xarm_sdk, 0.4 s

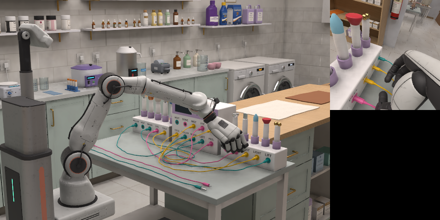R 689 -372 76, 40 3 -92, 2 -100 -2, 14, tips 24 42 155, 25 92 157, 9 62 105, -14 58 92, -31 56 82. Base. Camera -1011 -1597 746, 69 69 -22, 70 -71 0
arm.set_servo_cartesian([689.2, -372.0, 76.2, -178.8, -23.3, 0.9])
arm.set_gripper_position(87)
arm.move_thumb(24.2, 41.6, 154.8)
arm.move_index(24.5, 91.8, 156.8)
arm.move_middle(8.8, 61.8, 105.2)
arm.move_ring(-14.0, 58.1, 92.1)
arm.move_little(-30.9, 56.2, 81.7)
base.move(0.0, 0.0, 0.0)

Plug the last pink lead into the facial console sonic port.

arm.set_servo_cartesian([650.9, -284.0, 81.1, -178.4, -22.9, 11.9])
arm.set_gripper_position(85)
arm.move_thumb(23.9, 41.9, 155.1)
arm.move_index(24.0, 91.5, 156.6)
arm.move_middle(8.7, 61.4, 105.5)
arm.move_ring(-14.0, 57.0, 93.4)
arm.move_little(-30.3, 55.0, 84.9)
base.move(-0.1, 0.0, 0.0)
